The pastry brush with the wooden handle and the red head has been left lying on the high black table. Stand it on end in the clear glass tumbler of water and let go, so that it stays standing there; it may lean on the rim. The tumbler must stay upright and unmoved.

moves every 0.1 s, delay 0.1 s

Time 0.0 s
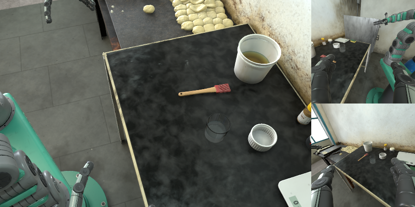C557 R487644290550529581582514444126t500425646i512574647m488574647e394610255 L436659438552528419417495444126t500575645i512426647m488426647e347620466

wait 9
L501500500t500499500i500501500m500501500
L507501498501498501500t500494500i500506500m500506500
L514503497502497502500t500488500i500512500m500512500
L521505495504495503500t500489500i500511500m500511500
L528506493505493504500t500491500i500511500m500511500
L533508491505491505500t500493500i500511500m500511500
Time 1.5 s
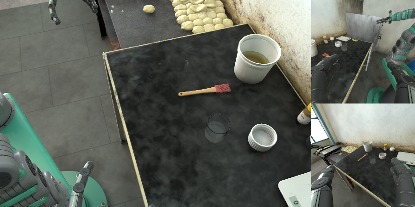C557 R487644290550529581582514444126t500425646i512574647m488574647e394610255 L441660437555532423420494441110t500564646i512437647m488437647e350618464

L537511491506490505500t500494500i500511500m500511500
L538513490506490505500t500494500i500511500m500511500
L538514490506490505500t500494500i500511497m500511497
L538516491506490504500t500493499i500511492m500511492
L538517490506490504500t500492500i500512487m500512487
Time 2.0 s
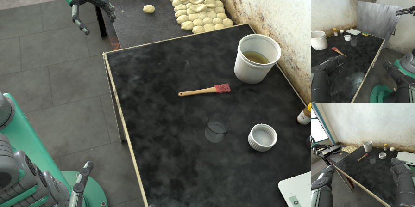C557 R487644290550529581582514444126t500425646i512574647m488574647e394610255 L461666432562545436431494428083t500554646i512454646m488454646e362611456

L538518490505490504500t500491497i500512487m500512487
L537518490505491504500t500491494i500511492m500511492
L537519490505491503500t500491490i500509496m500509496
L537519491505490503500t500489487i500502499m500502499
L536520491505490503500t500489490i500503500m500503500
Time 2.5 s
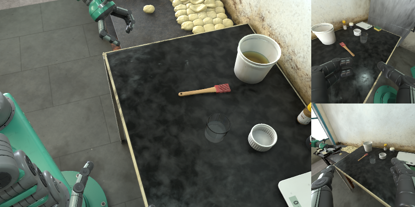C557 R487644290550529581582514444126t500425646i512574647m488574647e394610255 L481675428567555451443497418050t500540640i512473631m488473631e379609448

L536520490505490503500t500491494i500502500m500502500
L536521491505491503500t500494498
L536521491505491502500t500504504i500503499m500503499
L535522491504490502500t500494499i500508497m500508497
L535523492504490502500t500497499i500499500m500499500
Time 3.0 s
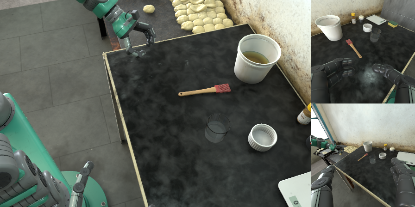C557 R487644290550529581582514444126t500425646i512574647m488574647e394610255 L501686423570563467457501410036t500529630i512476631m488476631e398610438

L535524492505491502500i500497501m500497501
L535523491505491502500i500496501m500496501
L534524492504490502500
L533526492504490502500
L533527493504490501500
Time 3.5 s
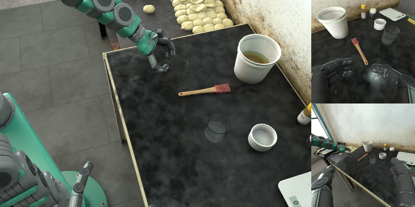C557 R487644290551529581582514444126t500425646i512574647m488574647e394610255 L520699419571568483472506404033t500525630i512476630m488476630e419614425

L533528494504490501500
L532529494504490502500
L531527495505490501500
L527526496504490500500
L522523497503491500500
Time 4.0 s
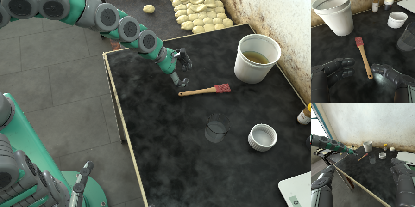C557 R487644290551529581582514444126t500425646i512574647m488574647e394610255 L537713416570571501488513402033t500525630i512475630m488475630e440624406

L517517497502494500500
L512513498502496500500
L506508499501497500500
hold
hold
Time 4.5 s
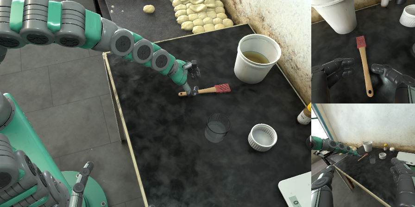C557 R487644290550529581582514444126t500425646i512574647m488574647e394610255 L545722415569572511499516401033t500525630i512475630m488475630e449633394

hold
L502503500
L505506500
L507511500500499500500
L508515500
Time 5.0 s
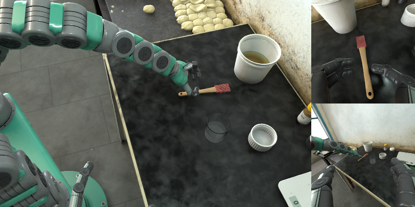C557 R487644290550529581582514444126t500425646i512574647m488574647e394610255 L546723415569571511499516401033t500525630i512475630m488475630e450635394

L507517500
L505518500
L503515500
L502511500
L501508500
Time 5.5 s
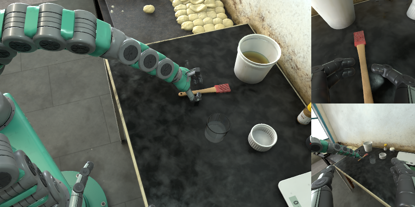C557 R487644290550529581582514444126t500425646i512574647m488574647e394610255 L549732415569572511500516401033t500525630i512475630m488475630e455641395

L500507500
L500507499
L500506500500499500500
hold
hold
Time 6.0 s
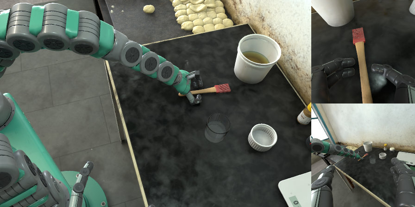C557 R487644290550529581582514444126t500425646i512574647m488574647e394610255 L550735415569571512500516401033t500525629i512475630m488475630e456643396

Lm500500501
hold
Lt500496501i500503500m500502501
L499501500t500495500i500505500m500505500
L500499500
Lt500497500i500505500m500505500
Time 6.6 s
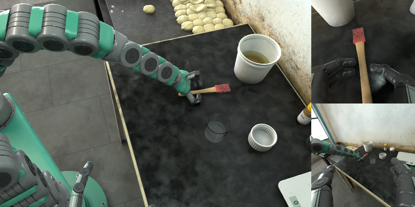C557 R487644290550529581582514444126t500425646i512574647m488574647e394610255 L550735415569571512500516401027t500522629i512479630m488477630e456643396

L500500500i500505500m500505500
Lt500498500i500505500m500505500
Lt500497500i500505500m500505500
Lt500497500i500505500m500505500
Lt500496500i500505500m500505500
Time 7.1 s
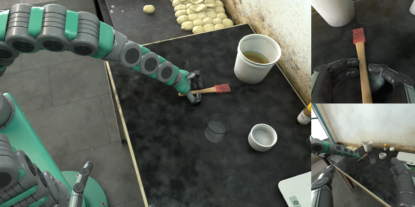C557 R487644290550529581582514444126t500425646i512574647m488574647e394610255 L550735415569571512500516401016t500518630i512486630m488484630e456643395

Lt500496500i500505500m500505500
Lt500496500i500505500m500505500
Lt500496500i500505500m500505500
Lt500501499i500505500m500499500
Lt500497497i500502498m500503498
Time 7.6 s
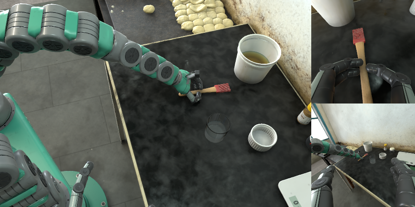C557 R487644290550529581582514444126t500425646i512574647m488574647e394610255 L550735415569571512500516401007t500514631i512493631m488487631e456643395

Lt500490493i500506495m500509495
Lt500484489i500510492m500514492
Lt500483488i500510493m500516491
Lt500482488i500507497m500518491
L500500500m500519491
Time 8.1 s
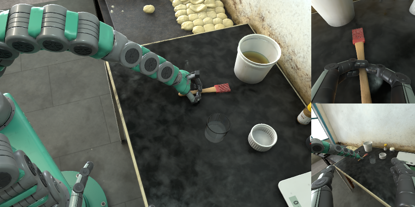C557 R487644290550529581582514444126t500425646i512574647m488574647e394610255 L550735414569571512500516401002t500513629i512502624m488485630e456643395

L500498501t500482488m500520490
L501496501t500482487i500505497m500521489
L501491500t500483488i500505497
L500487500t500487492i500502500m500520490
L500484500t500491494i500500501m500517492
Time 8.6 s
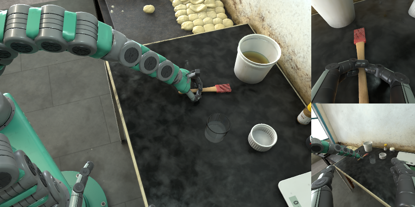C557 R487644290550529581582514444126t500425646i512574647m488574647e394610255 L549732415569572512500516401001t500511630i512503625m488484632e455642394

L501483500t500492494i500499501m500515492
L501486500t500491494
L500490500
L500495500
hold
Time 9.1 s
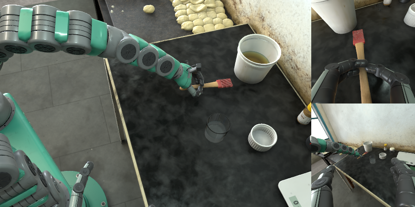C557 R487644290550529581582514444126t500425646i512574647m488574647e394610255 L550725414569571512500516401002t500512631i512501627m488485632e452638392

L500500501
hold
L500499500501501500500
L500496499503502500500
L500491499505504501500
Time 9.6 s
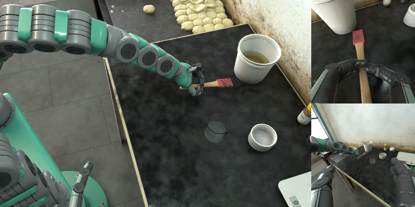C557 R487644290550529581582514444126t500425646i512574647m488574647e394610255 L550725415569571512499517402002t500512631i512501627m488485632e452638392

L500486499507507501500
L500482497509510501500
L499478496511512502500
L500476494513513503500
L500476494514513502500
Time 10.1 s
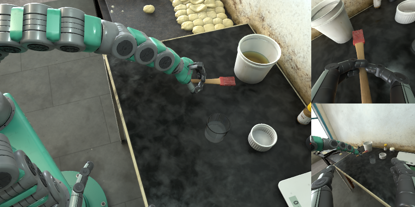C557 R487644290550529581582514444126t500425646i512574647m488574647e394610255 L549716413569571513483533407002t500512631i512501627m488485632e450634390

L501476494514514502500
L501478492513514502500
L500479491513513502500
L499480491514513502500t500489492i500501499m500516491
L500480491514513502500t500487491i500503498m500517490
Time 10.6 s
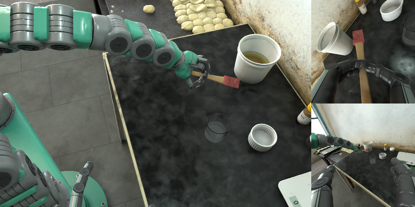C557 R487644290550529581582514444126t500425646i512574647m488574647e394610255 L550703409570570513460554426002t500512631i512501627m488485632e446628386

L500480491513513502500t500490493i500501500m500515492
L500481490513513503500t500491494i500500501
L500482489514514503500
L500483489514514502500
L501484488514513501500
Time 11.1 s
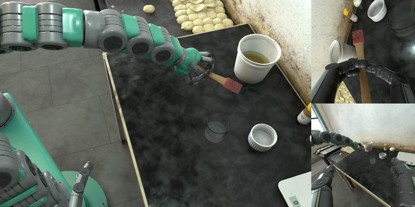C557 R487644290550529581582514444126t500425646i512574647m488574647e394610255 L549693404570570514441568455002t500512631i512502627m488486632e442624381

L501485488514513502500
L500486487514513502500
L499488487514513502500
L499489487514513502500
L500489487514513502500
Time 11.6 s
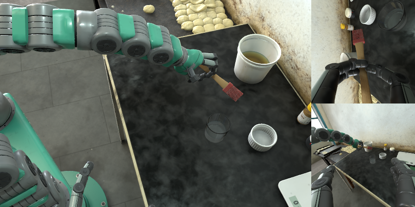C557 R487644290550529581582514444126t500425646i512574647m488574647e394610255 L549685397572568515432573490002t500512631i512502627m488486632e440621377

L500489487514512502500e496500490
L500489487514512502500e496501490
L500489487514513502500
L500490486514513502500
L500491486514513502500
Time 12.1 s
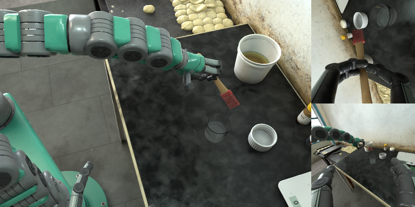C557 R487644290550529581582514444126t500425646i512574647m488574647e394610255 L549680390572567516431568526002t500512631i512502627m488486632e437620371

L500492487514513502500
L500493487515512502500
L500494487515512502500
L500495487515512502500
L500497487514512502500
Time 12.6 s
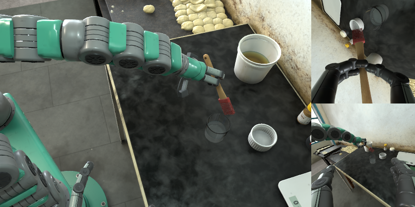C557 R487644290550529581582514444126t500425646i512574647m488574647e394610255 L549676382574565517439554558002t500512631i512502627m488486632e436620367

L499497487514512502500
L499498488515512502500
L500498488515512502500
L500499488515512502500
L500500488515512502500
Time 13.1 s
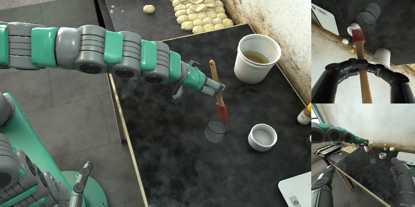C557 R487644290550529581582514444126t500425646i512574647m488574647e394610255 L549674376576563518454532583002t500512631i512502627m488486632e434620362

L500500489515511501500
L500501490515511501500
L500502490516511502500
L500503490516511502500
L500503490515511502500
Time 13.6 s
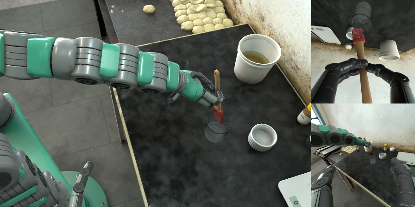C557 R487644290550529581582514444126t500425646i512574647m488574647e394610255 L549675370578560520473504596002t500512631i512502627m488486632e433622357

L500503493513510502500
L500503495511508501500
L500503496509506501500
L500502496506504501500
L500501498503502500500
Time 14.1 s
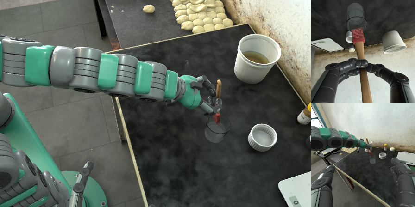C557 R487644290550529581582514444126t500425646i512574647m488574647e394610255 L549676366579557520488482598002t500512631i512502627m488486632e432624353

hold
hold
hold
L501506499501500499500
L502513499502501498500
L502520499501501498500
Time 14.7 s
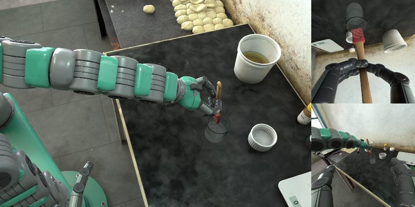C557 R487644290550529581582514444126t500425646i512574647m488574647e394610255 L549677366580556521489480597002t500512631i512502627m488486632e432625352

L502525497
L500530498500500499500
L499531500
L498529500
L498525500
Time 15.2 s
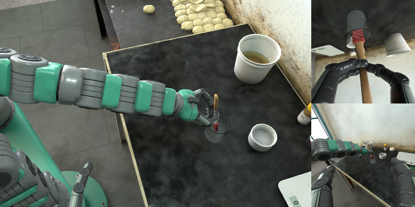C557 R487644290550529581582514444126t500425646i512574647m488574647e394610255 L550692365581554521489479597002t500512631i512502627m488486632e433634349

L499520499
L500515499e504507498
L500511500e504503499
L500508500e503502499
L500505500e502501499
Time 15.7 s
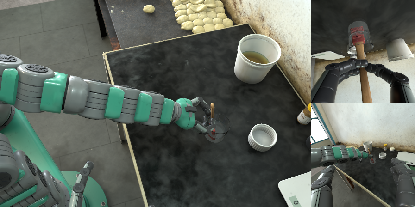C557 R487644290550529581582514444126t500425646i512574647m488574647e394610255 L550701365582554520489480597002t500512631i512502627m488486632e434640347

hold
hold
hold
L500501500t500493496m500511494
Lt500498499m500504498
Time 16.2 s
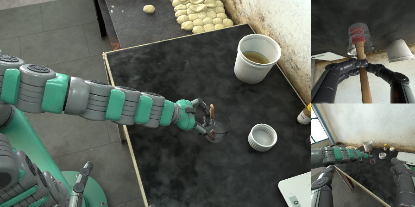C557 R487644290550529581582514444126t500425646i512574647m488574647e394610255 L550703365582554521489479597002t500512631i512502627m488486632e435640347

Lt500501500i500499500m500499500
Li500498500m500498500
Lt500502499i500497500m500497500
L499501500t500503499i500497500m500497500
Lt500506499i500486502m500494499
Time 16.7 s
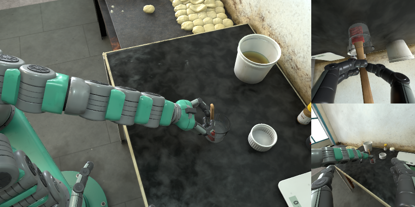C557 R487644290550529581582514444126t500425646i512574647m488574647e394610255 L550703365581554521489479597004t500514631i512500627m488484632e435640347

L500500500t500510499i500480503m500490499
Lt500513500i500477503m500486499
Lt500515501i500479503m500484506
Lt500515507i500480510m500483514
L499500500t500517514i500484514m500484513
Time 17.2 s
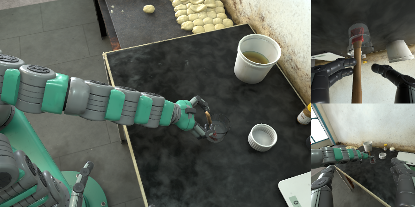C557 R487644290550529581582514444126t500425646i512574647m488574647e394610255 L550703365581554521489479597039t500528631i512475631m488469633e435640347

L496496499t500516512i500483512m500484508
L491492497t500516507i500483507m500483503
L483487495500500501500t500516502i500482503m500482501
L477482493t500519500i500481500m500483500
L472476493t500518500i500484500m500485500
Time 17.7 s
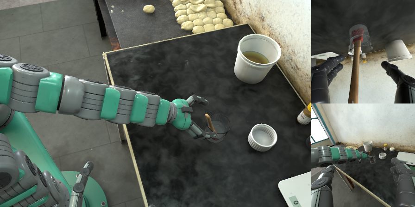C557 R487644290550529581582514444126t500425646i512574647m488574647e394610255 L545700364581555520490480597094t500555646i512447647m488441647e431636345

L470471492t500511501i500485500
L470468492500499501500t500505501i500491500
L472466492500499502500t500504500
L478467493t500503499
L484472496500500502500
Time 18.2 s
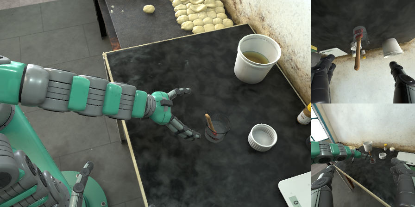C557 R487644290550529581582514444126t500425646i512574647m488574647e394610255 L530685360581556520490480597126t500573646i512426647m488426647e415621341

L492476498
L498482499
L500491500
L500497500
hold
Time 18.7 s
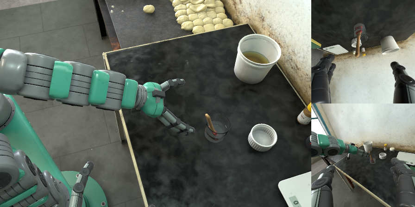C557 R487644290550529581582514444126t500425646i512574647m488574647e394610255 L525674359580557520490480597126t500575645i512426647m488426647e410614343

hold
hold
hold
hold
hold
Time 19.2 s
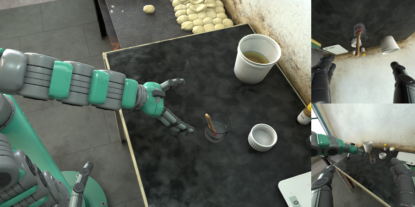C557 R487644290550529581582514444126t500425646i512574647m488574647e394610255 L525674359580557520490480597126t500575645i512426647m488426647e410614343

hold
hold
hold
hold
hold
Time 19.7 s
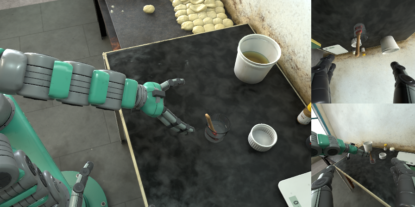C557 R487644290550529581582514444126t500425646i512574647m488574647e394610255 L525674359580557520490480597126t500575645i512426647m488426647e410614343

done
